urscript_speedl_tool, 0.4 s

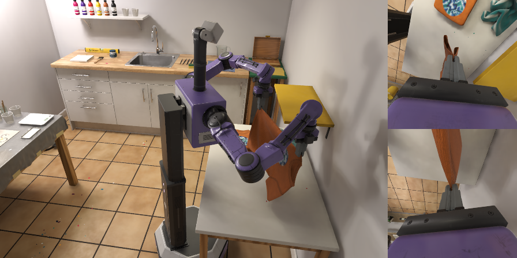R 457 693 916, 0 100 1, 99 -1 17, 4. L 379 693 1346, 0 100 0, 98 0 18, 4. Base. Camera 1094, 0 53 85, 100 0 0

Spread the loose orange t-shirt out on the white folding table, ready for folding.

speedl(in_tool([0.000, 0.000, 0.000, 0.00, 0.00, 0.00]), a=5) # right
rq_move(254) # right
speedl(in_tool([-0.001, 0.001, -0.002, -0.01, 0.00, 0.02]), a=5) # left
rq_move(254) # left
set_base([-0.001, 0.000, -0.458])
